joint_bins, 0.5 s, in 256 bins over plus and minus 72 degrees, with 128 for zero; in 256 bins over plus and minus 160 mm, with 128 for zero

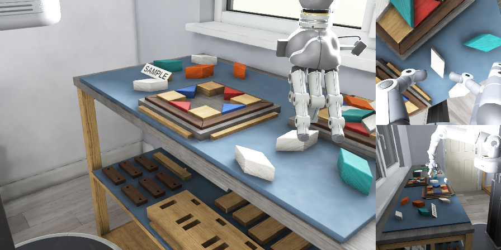R joints 17 69 -50 82 39 67 31, 488 -472 91, 0 0 -100, -66 -75 0, 48, tips 0 -37 158, 30 123 158, 0 34 160, -30 125 157. Torso joints 858. Base. Camera -117 -844 375, 57 71 -42, 78 -63 0

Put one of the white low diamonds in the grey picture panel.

130 135 132 125 134 122 129 81 128 128 128 128 128 128 128 128 128 128 128 128 128 128 128 128
